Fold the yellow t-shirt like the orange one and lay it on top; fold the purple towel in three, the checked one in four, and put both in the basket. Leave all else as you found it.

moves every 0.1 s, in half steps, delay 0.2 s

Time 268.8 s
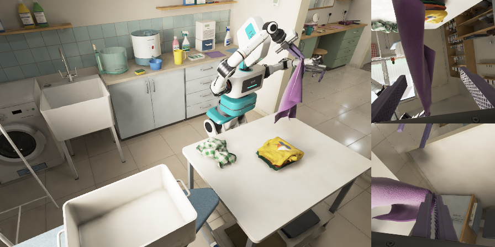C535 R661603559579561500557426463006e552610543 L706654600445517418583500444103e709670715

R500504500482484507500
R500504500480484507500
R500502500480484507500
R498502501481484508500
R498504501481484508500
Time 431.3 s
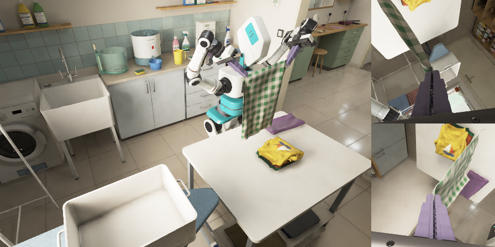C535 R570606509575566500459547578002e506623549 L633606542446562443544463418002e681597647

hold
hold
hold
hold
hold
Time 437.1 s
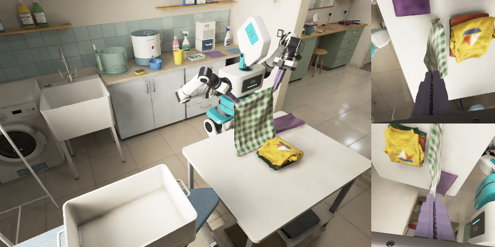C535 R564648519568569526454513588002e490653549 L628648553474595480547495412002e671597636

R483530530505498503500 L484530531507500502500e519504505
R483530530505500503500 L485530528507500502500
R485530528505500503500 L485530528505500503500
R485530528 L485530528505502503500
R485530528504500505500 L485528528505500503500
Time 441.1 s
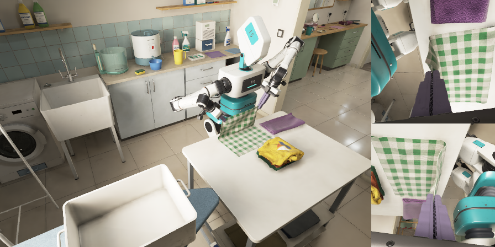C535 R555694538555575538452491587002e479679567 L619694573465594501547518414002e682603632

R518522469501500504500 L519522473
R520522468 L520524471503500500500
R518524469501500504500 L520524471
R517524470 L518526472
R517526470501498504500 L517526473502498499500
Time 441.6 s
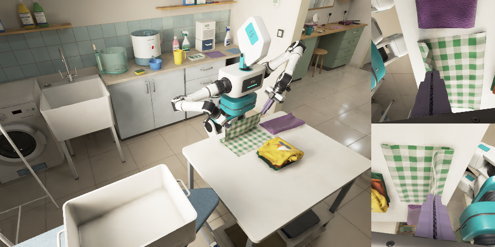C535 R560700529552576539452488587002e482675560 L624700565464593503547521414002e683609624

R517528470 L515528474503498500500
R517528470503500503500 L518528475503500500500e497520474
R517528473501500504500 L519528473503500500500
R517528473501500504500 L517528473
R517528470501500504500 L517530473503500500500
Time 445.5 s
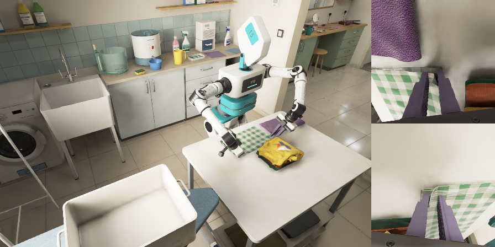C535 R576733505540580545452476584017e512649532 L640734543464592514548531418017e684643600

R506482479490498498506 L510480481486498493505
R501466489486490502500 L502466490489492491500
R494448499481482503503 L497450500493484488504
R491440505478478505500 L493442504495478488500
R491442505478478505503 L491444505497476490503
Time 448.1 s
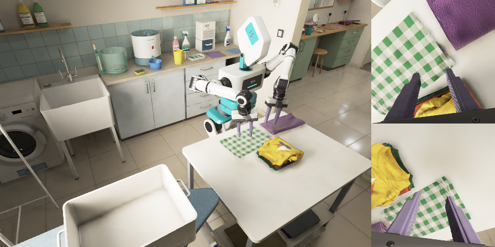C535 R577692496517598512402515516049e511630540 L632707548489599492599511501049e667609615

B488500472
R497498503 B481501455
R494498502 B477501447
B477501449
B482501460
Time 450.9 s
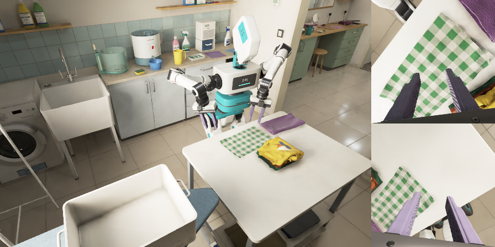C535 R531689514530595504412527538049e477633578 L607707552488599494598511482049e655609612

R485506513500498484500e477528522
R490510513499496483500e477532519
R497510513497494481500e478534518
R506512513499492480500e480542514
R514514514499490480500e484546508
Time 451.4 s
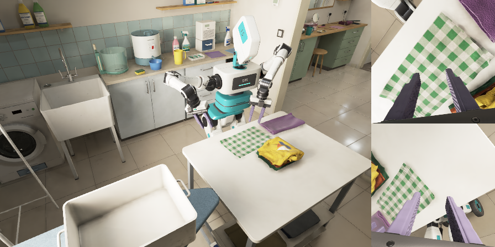C535 R526691517544590503416540537049e469641585 L607707552487599494598511482049e655609612

R523514515498488478500e487544506
R533512514498486478500e492544499
R540510514496484480500e495546494
R547508516495482478500e497548490
R554502515495478478500
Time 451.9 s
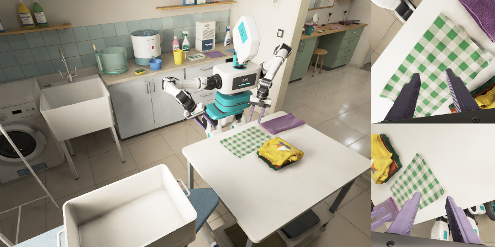C535 R531694521561579506423557528049e465653587 L607707552488599494598511482049e655609612

R560498515493476480500
R564498517495476481500
R568494519493474482500e519534466 Le500500500
R569494518493472485500e522528458
R572494515493472488500e528518453 Le499500498
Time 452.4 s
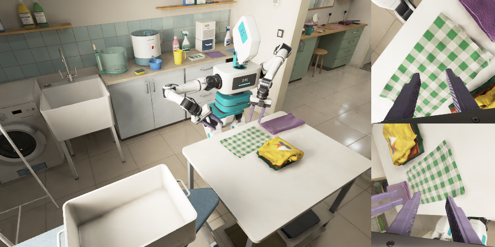C535 R546695525573567516432572509049e467664582 L607707552488599494598511482049e655609612

R571502514496472493500e535514448
R567508509496474498500e544508440
R565516506495474504500e549502441
R562520503496474511500e558488436
R557522499496474517500e566476435
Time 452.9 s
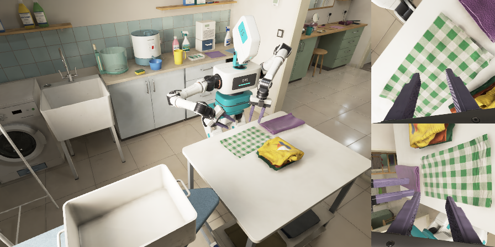C535 R565695529572562532438578488049e475669568 L607707552488599494598511482049e655609612

R552522493494476521500e568470441
R542522491491480526500e570460450 Le500498497
R533518486489482530500e569454458
R522512482484484531500e570446465
R515506477483486533500e565440477
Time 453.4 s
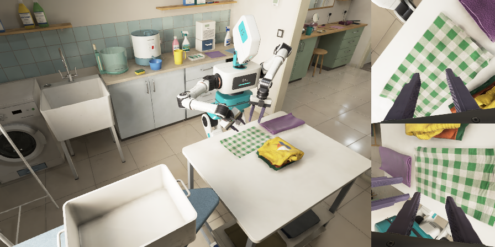C535 R580700528552574544431566469049e493663552 L607707552488599494598511482049e655609612

R508498475482490531500e560442484
R501492473480492529500e554444489
R494488471480494529500e547446497
R492484468481496527500e545446501
R490480469482498525500e542450507
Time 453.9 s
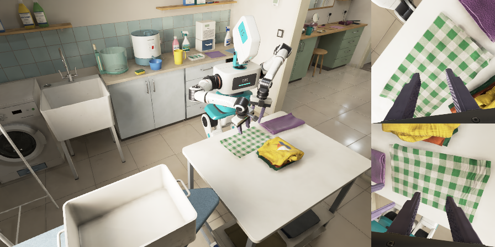C535 R583701522522591535421538452049e511648546 L607707552488599494598511482049e655609612

R487476472482500523500e533456509
R487476475484500518500e530460508
R488476479487500516500e526466509
R490480482490500513500e522474508
R493484485491500511500e514482507
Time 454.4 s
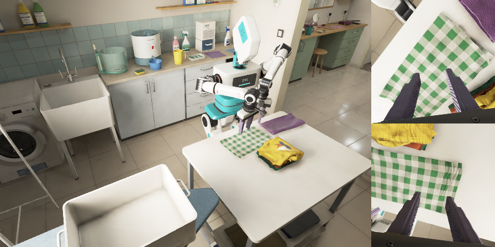C535 R580696514500598520416511447049e521635547 L607707552488599494598511482049e655609612

R494490490492500506500e509486505
R496494495
hold
hold
hold
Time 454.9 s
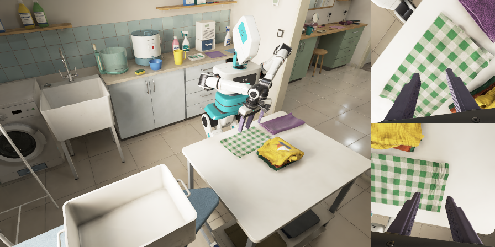C535 R578692511492599513416500447049e525630549 L607707552488599494598511482049e655609612

hold
Le528516487
Le553534476
R502500499 Le558546473
Le552550475
L500500500e549554475
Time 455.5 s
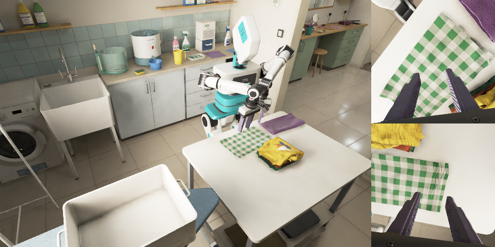C535 R578692511492599513415500447049e525630549 L607707552488599494598511481049e661613610

Le545560473
Le539566472
Le534570475
Le526574475
Le519574476
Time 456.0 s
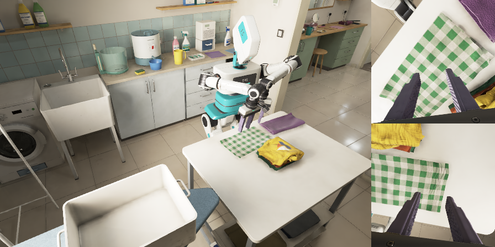C535 R578692511492599513416500447049e525630549 L607707552488599494598511482049e673628602

Le515578477
R504502502 L496502501500498500500e503572479
R514516504 L484510503500486497500e486542483
R525526508 L473516505501474494500
R529530510 L468518506501468494500
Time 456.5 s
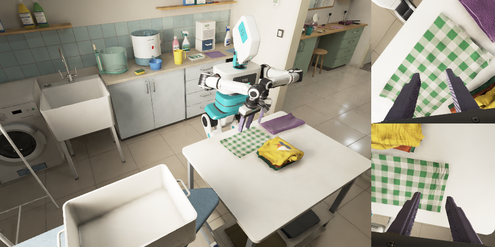C535 R578692511492599513415500447049e525630549 L607707552487599494598511482049e678648596

R532530510 L467520504501466494500
R532530510500502500500 L469520503499466496500
R532530510 L468518506499468496500
R532530510500500500500 L468518506501468494500
R532532510 L468518506501468494500
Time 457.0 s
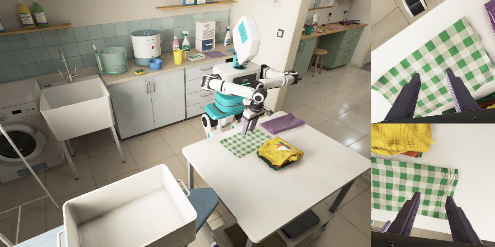C535 R586700513492599513415500447049e530633547 L599712553495599491599506511049e670649593

R530532508 L467518504499468496500
R530530508500500500500 L470518504499466496500
R530528508 L470518504499466496500
R532532510 L470520504499470496500
R529544513 L483526504500484497500
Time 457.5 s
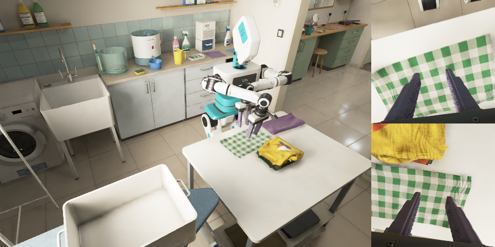C535 R595708516491599514415500447049e536636545 L590717555502600491591502541049e658648590

R527552514 L496530501
R527556514 L502534499
R527558514 L500536500
R527558514 L498534501
R523554512e526518497 L500532500
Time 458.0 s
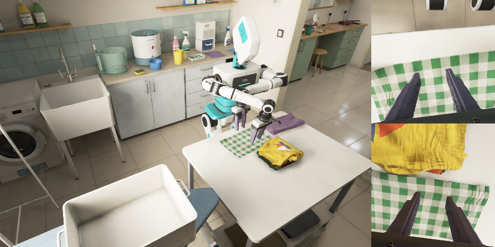C535 R603720519491599514415500447049e542641543 L586724555506599491585500553049e652651589

R514538507 L500526500
R505524503 L500522500
R500518500 L500520500
R500518500 L500518500
R500520500 L500518500e497518497
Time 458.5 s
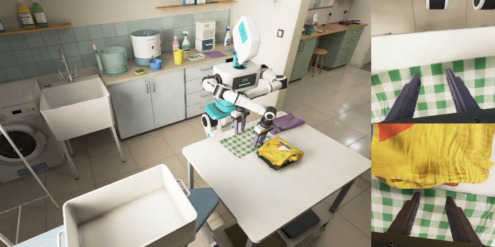C535 R607732522491599514415500447049e547646543 L586732555506599491585500553049e652654588

R500518500 L500516500e503526497
L500510500e502514499
Le503504500
hold
hold
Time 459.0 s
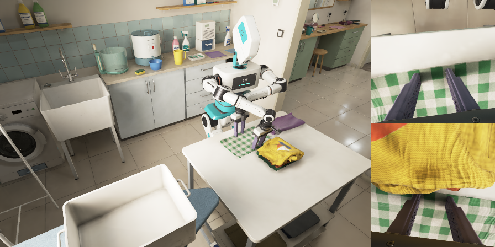C535 R607736522492599513415500447049e547648542 L586736555505599491585500553049e652659588

R500504500500500500494 L500502500500500500494
hold
hold
hold
hold
hold
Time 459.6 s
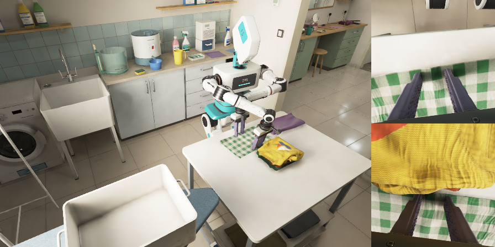C535 R607736522492599513415500447043e547648542 L586736555505599491585500553043e652659588

R500502500500500500495 L500502500500500500495
hold
R499502498501500502497 L500502500500500500497
hold
R500502500500500500500
R500502500500500500497 L500502500500500500497
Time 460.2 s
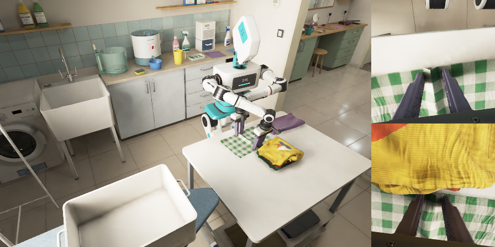C535 R607736521491599513415500447035e548648542 L586736555505599491585500553035e652659588

hold
hold
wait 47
R498502501500500500494 L500502500500500500494
hold
hold
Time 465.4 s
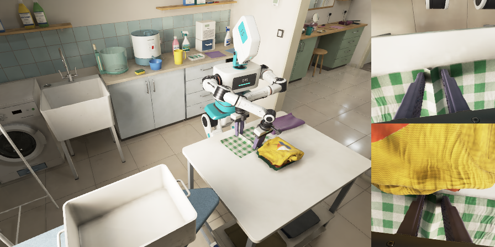C535 R608736521491599513415500447032e548648542 L586736555505599491585500553032e652659588

hold
hold
hold
R500502500500500500494 L500500500500500500495
hold
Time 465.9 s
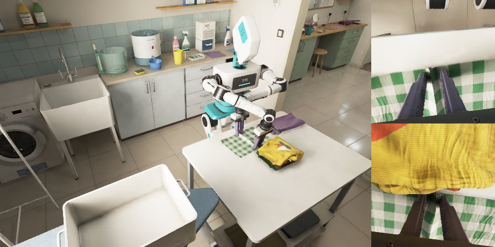C535 R607736522491599513415500447026e547648542 L586736555505599491585500553026e652659588

L502500499500498500497
L502500499500498500490
L502500499500500500500
R499502498500500500495 L500500500500500500504
hold
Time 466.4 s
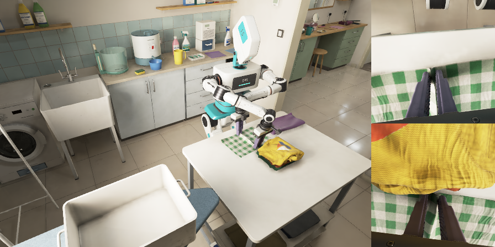C535 R608736522491599513415500447020e547648542 L586736555506599491585500553011e652659588

R500502500500500500492 L500500500500500500494
R500502500500500500492 L500500500500502500494
R500500500500500500495 L500500500500500500494
L500500500500500500492
L500500500500500500495
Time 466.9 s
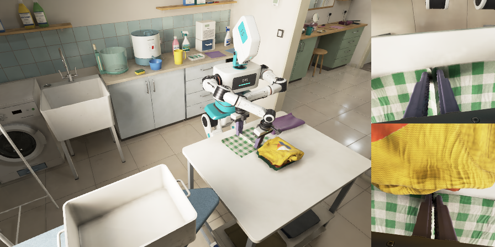C535 R607736521491599513415500447006e547648542 L586736556506599491585500553015e652659588

hold
hold
hold
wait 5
R500484500 L500484500
R500466500 L500466500
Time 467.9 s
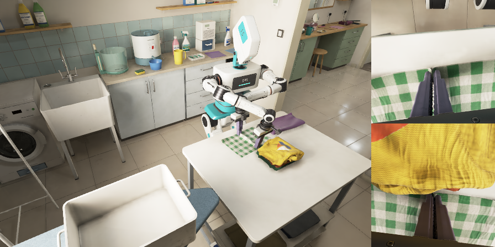C535 R607736521492599513415500447002e547648542 L586736556506599491585500553003e652659588

R500458500 L500458500
R498460501 L500458500
R500458500 L500460500
R500460500 L500462500
R500476500 L500476500
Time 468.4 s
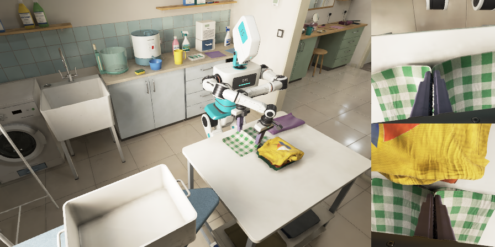C535 R607727522492599513415500447002e546644543 L586727555505599491585500553003e652654588

hold
hold
hold
hold
R501484502 L500484500498500501500
R501468502 L501468502498500504500
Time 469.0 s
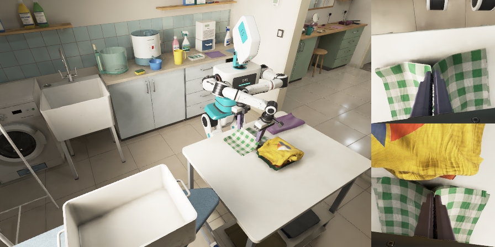C535 R607723521492599513415500447002e546642544 L586723555506599491585500553003e652652589

R501460502 L501462502497500505500
R501462502 L501464502497502505500
R501464502502500499500 L501464502498502504500
R501464502 L501462502499500506500
R500462500 L500462500498500507500
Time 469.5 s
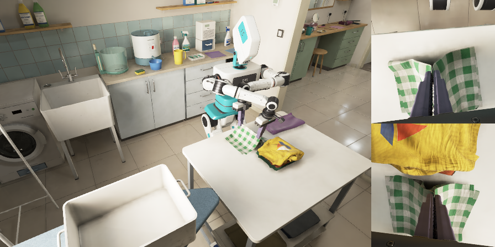C535 R608716522492599513415500447002e546639545 L586716556502599489585504553003e655648590

R501464502 L501466502497500505500
R501478502 L500480503
hold
hold
hold
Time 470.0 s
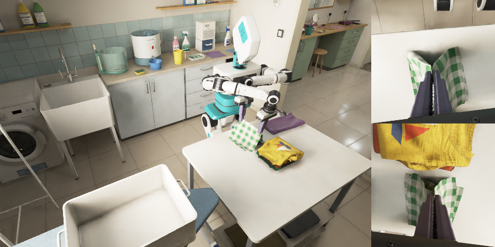C535 R608706522492599514415501447002e546635546 L587707556498599487585509552003e658645591

hold
hold
R485512494 L486512493498502507500
R471524487 L473524486496502514500
R465530483 L466530484493502516500
R466530484 L466528484493502516500
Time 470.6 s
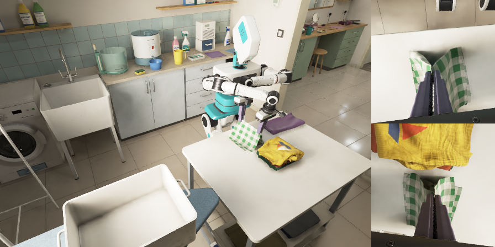C535 R606708521492599514415500447002e545636546 L585708555494599486585512552003e658646591

R471534487e481508495 L473532486494500515500
R475538489 L477536488495500512500
R480538488 L478538490495502512500
R478538490 L478538490495502512500
R478536490 L480538488495500512500
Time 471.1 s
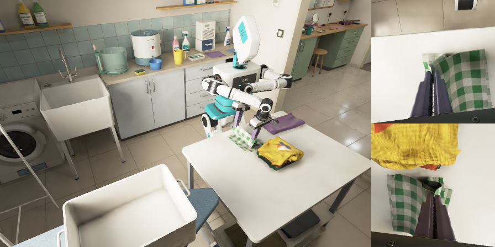C535 R599716518492599514415501447002e538639544 L577716552482597481583525550003e660653590

R481536490 L480534491496500511500
R489522493 L488522495
hold
L500500500498500501500
hold
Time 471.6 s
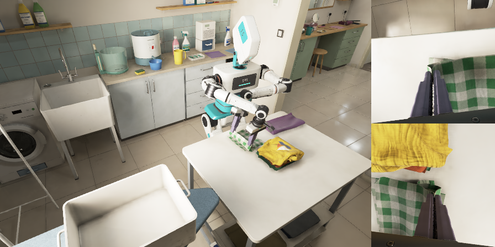C535 R594725515492599514415501447002e535643543 L572725549474594478581534548003e661660589

hold
hold
hold
R500500500500500500523 L500498500500500500522
hold
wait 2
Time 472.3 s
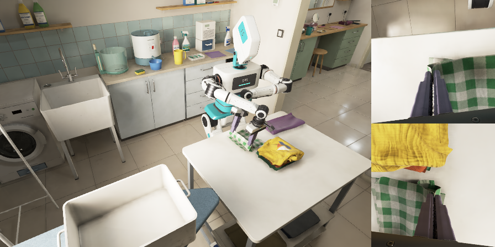C535 R594725515492599514415501447003e535643543 L572725549473594478581534548003e661660589

hold
hold
hold
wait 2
R504472502500500500503 L511476504500500497503
R508446504500500500507 L520452509501500494506
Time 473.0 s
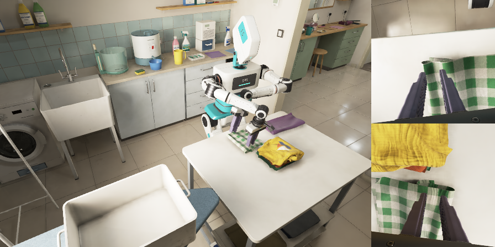C535 R594725515492599514415501447025e535643543 L572725549473594478581535548025e661660589

R511436507498500501500 L525442511501500494500
R514442507 L529450513502500493509
R531464516 L539474519504498489500
R550488529501500502505 L551500527507498484503
R558500535 L558516532510498481500
